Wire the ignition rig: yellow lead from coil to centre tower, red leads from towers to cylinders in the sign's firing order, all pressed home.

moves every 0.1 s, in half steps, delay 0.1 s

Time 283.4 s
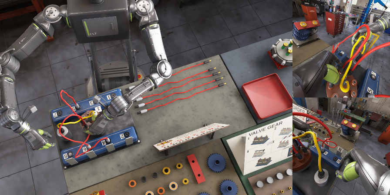C567 R397828331532593520553500415013t515528624i515567625m507544574r490540566l478539559e344790412 L436826350435572523526494596013t516473624i515434625m506457576r490460566l478460559e525811417

R502474502 L514484493496500502500l501501501
R502430504498502504500 L543462476492500506500t499500501
R502396504498504506500 L564438469492500508500m499499500
R504386506498506506500 L569418474494500506500t499498500r500499500e528460495
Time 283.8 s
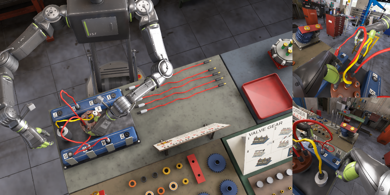C567 R397818331531593519552500414013t515528624i515567625m507544574r490540566l478539559e343788412 L441821346433572520527497596014t516474625i515435626m506456576r490460569l479461560e527810417

R508386506498506506500 L571416486496498498500t500497500m500500498r500500498e532450496
R510386509498506506500 L580424496497494488500
R522390509498508508500e525440485 L590438505497492480500r500500498
R539400512497510512500e531438486 L594450507497490474500
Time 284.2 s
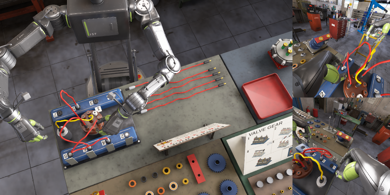C567 R398795331528595516548501412013t515528624i515567625m507544574r490540566l478539559e345777410 L457805343436575516524499597011t515472625i515435625m506456575r490460567l479461560e534800417

R563420517495514516500e535444484 L596456509497490472500
R587448521495518518500 L598460509499490472500r500500499
R603470523493520520500 L598462509500488470500
R611484524493522522500 L598464509498488470500
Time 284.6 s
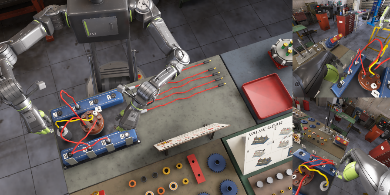C567 R413780334518598510537503407013t515528624i515567625m507544574r490540566l478539559e352765407 L478796345452587511515496599011t515471625i515435625m506456575r490460566l479461560e544790420

R611492524493522524500 L598466511498488470500
R613496524491524524500e587456477 L600468511498488468500
R611500524491524524500e599456479 L600468511498488468500
R607500524491524524500e611462484 L598468511498488468500
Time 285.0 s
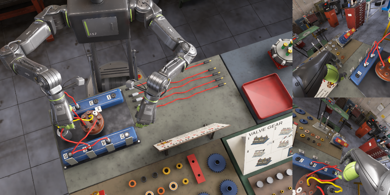C567 R436779338502600502521502402013t515528624i515567625m507544574r490540566l478539559e367757402 L500790346472596505505496600011t515471625i515435625m506456575r490460566l479461560e551781424

R581500518493518518500e593474491 L598468509498488468500
R540500510 L596468509498488468500
R504498504500502502500 L592468509498488468500
L588468509498488468500e515470519
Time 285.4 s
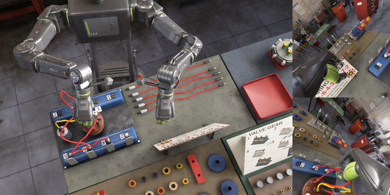C567 R450779341491600499511500401013t515528624i515567625m507544574r490540566l478539559e384751400 L523784348494600502495498600011t515471625i515435625m506456575r490460566l479461560e556774429

L566476507497492474500
L534488506499496488500
hold
hold
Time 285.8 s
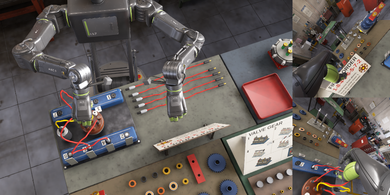C567 R449779341491600499511500401013t515528624i515567625m507544574r490540566l478539559e384750400 L535780349508600501490500599011t515471625i515435625m506456575r490460566l479461560e558770432

hold
hold
hold
R494498502 L494496504
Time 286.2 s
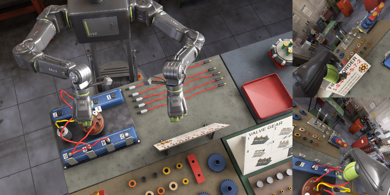C567 R450779341491600499511500401013t515528624i515567625m507544574r490540566l478539559e384750400 L535780349508600501490500599011t515471625i515435625m506456575r490460566l479461560e558770432

L492496502
R496500502 L494496502
hold
hold
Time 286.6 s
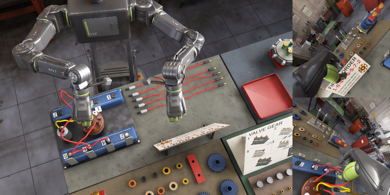C567 R449780340491600499511500401013t515528624i515567625m507544574r490540566l478539559e384751400 L534780349508600501490500599011t515471625i515435625m506456575r490460566l479461560e558770432

hold
B497503504
B489511512
B478521523
B468529533
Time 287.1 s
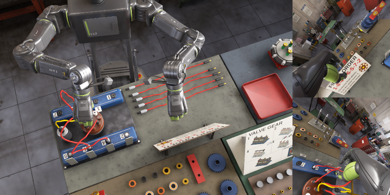C567 R452780341492600499512501401013t515528624i515567625m507544574r490540566l478539559e387751401 L537780351509600502488499599011t515471625i515435625m506456575r490460566l479461560e561770436

B460536541
B456540545
B454541547
B455539545
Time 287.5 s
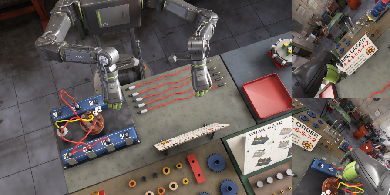C567 R482779363491600498524500403013t515528624i515567625m507544574r490540566l478539559e409750413 L565780382508600502477500597011t515471625i515435625m506456575r490460566l479461560e579770468

L491498494 B460535541
B467530535
B476522525
B485513515
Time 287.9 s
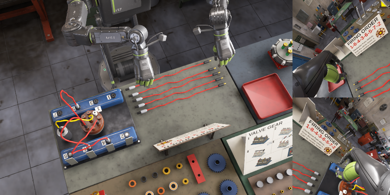C567 R510779388491600497535500406013t515528624i515567625m507544574r490540566l478539559e431751428 L590779417507600503465500594011t515471625i515435625m506456575r490460566l479461560e592770502

hold
hold
R493500495
hold
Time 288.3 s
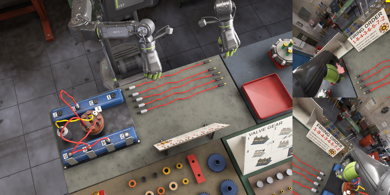C567 R515780393492600497538500407013t515528624i515567625m507544574r490540566l478539559e435751432 L595780424508600503463500593011t515471625i515435625m506456575r490460566l479461560e594770510

hold
hold
hold
hold
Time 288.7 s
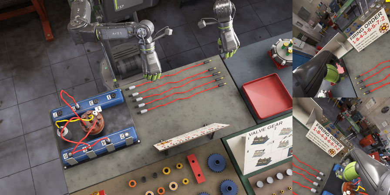C567 R515779393492600497538500407013t515528624i515567625m507544574r490540566l478539559e436750432 L595780424508600503463500593011t515471625i515435625m506456575r490460566l479461560e595770511

hold
hold
R493540495496500511500t500498500i500501500 L506538502504500489500t500502500i500498500
R490584492490500522500 L514578503508500477500
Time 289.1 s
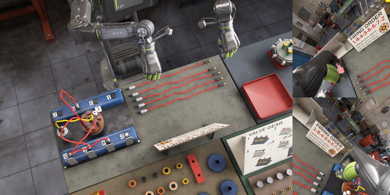C567 R515780393492600497538500407013t515528624i515567625m507544574r490540566l478539559e436751432 L595780424508600503463500593011t515471625i515435625m506456575r490460566l479461560e594770511

R489606490489500526500 L518600502512500472500
R487604487489502526500e520534492 L517598500511500474500
R487604487489502526500e525534494 L515598499511500474500
R487602487489500526500e534540495 L515596499511500474500
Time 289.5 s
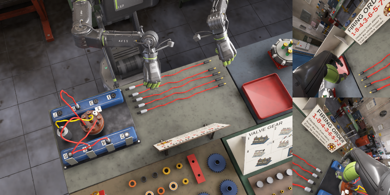C567 R512800390474596490537500407015t515526624i515567625m507544574r490540566l478539559e438758430 L599799424525596510462500593014t515473625i516434625m506456575r490460566l479461560e596778512

R487602487489500526500e535542497 L516596501510500472500
R486604487489502526500 L516598501510500472500
R487604487489502526500 L517598500511500474500
R487602487489500526500 L517598500511500474500e487534483
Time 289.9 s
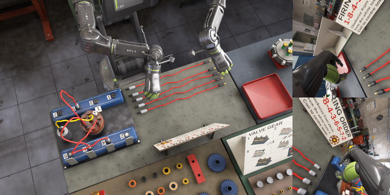C567 R509822387456588483537500407015t515526624i515567625m507544574r490540566l478539559e445766429 L605820424544588518462500593014t515473625i516434625m506456575r490460566l479461560e596786511

R486600487489500526500 L515596499511500474500
R487596487490500524500 L515590501509500474500
R489584490491500520500 L511580499508500477500
R490564492492500516500e541544516 L510564501506500483500
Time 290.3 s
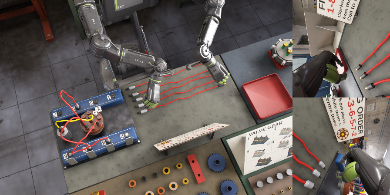C567 R507844384440577477537500407015t515526624i515567625m507544574r490540566l478539559e454779431 L610841423559577525462500592014t515473625i516434625m506456575r490460566l479461560e593794508

R493534496495500509500 L506534502503500491500
R497510501 L499508502501500496500
R497498503
hold
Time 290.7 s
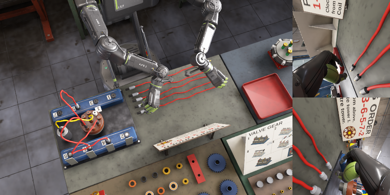C567 R506854383434571474537500407015t515526624i515567625m507544574r490540566l478539559e459785433 L612850423565571527461500592014t515473625i516434625m506456575r490460566l479461560e590798506

hold
hold
L499498502
R499498502 L501498503
L501496503
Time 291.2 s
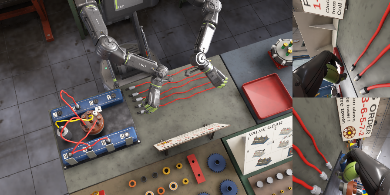C567 R505853383434571474537500407015t515526624i515567625m507544574r490540566l478539559e459785433 L612849423565571527461500592014t515473625i516434625m506456575r490460566l479461560e590798506

L499496502
R497498501
hold
R497506501 L496506501
R501528504500502500500 L494526500500502500500
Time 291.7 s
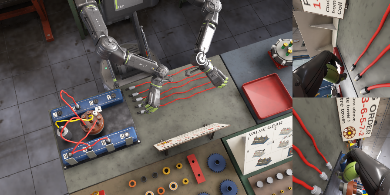C567 R506854383435571474537500407015t515526624i515567625m507544574r490540566l478539559e459785433 L612849423565571527461500592014t515473625i516434625m506456575r490460566l479461560e590798506

R502546505500504500500 L492542499
R501546504 L494544500
R499536504 L496536499
R497528501e506534508 L496528501e491508490
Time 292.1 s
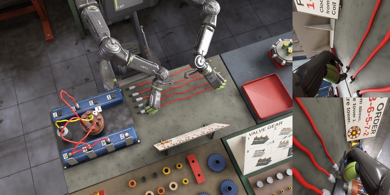C567 R506862384434571475535500406015t515526624i515567625m507544574r490540566l478539559e462791435 L612857423565571527462500592014t515473625i516434625m506456575r490460566l479461560e589802505

R497518501e502530507 L495516502
R495510502i500501500 L497508503t500500499
Rt502505499i501496499m500500499r500500499
Rt502510498i501490498m500500497r500500497l501500498
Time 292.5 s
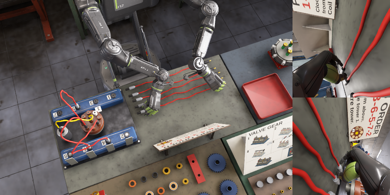C567 R507865384434571475535499406015t513526624i515568625m507544574r490540566l478539559e462795436 L611860423566571526462501593014t514473625i515433625m506456575r490460566l479461560e588803504

Rt503516496i502484496 Lt501500500
Rm500500497r500500497l501501497 Lt501496500i500504500
R497504503t502507499i502490498m500500497r500500497 L497502503
R496500505t501501500i501494499m500500497r500500497l501500498 L497500503t501495500i501505500
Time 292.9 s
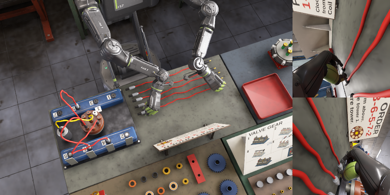C567 R507865383434571474535499406003t515536622i515563624m507544571r490540563l479540557e462796436 L611860423566570526462501593013t514473624i515434625m506456575r490460566l479461560e587803504

Rm500500497r500500497l500500498 Lt501496500i501506500
Rt501503499i501492498m500500497r500500497l500500498 Li501507500
Rt501504499m500500497l500500498 Lt500496500i501507499
Rm500500497r500501497l500501498 L498500506t500496500i501509499
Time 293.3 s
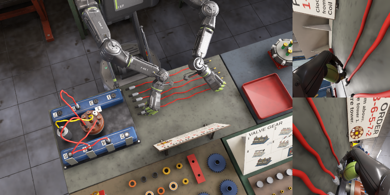C567 R507865384434571475535499406004t515535622i515563624m507544567r490540560l479540555e462795436 L611860422566571526462501593007t515468624i515436626m506456575r490460566l479461560e588803504

Rt501505499m500500497l500501498 Lt500501500i501509499
Rl500501498 Lt501500500i500503499
Rm500501498r499501499 Lt501495498i501507497m500500499r500500499l500500499
Lt501489497i502509496m500500497r500500497l500500497
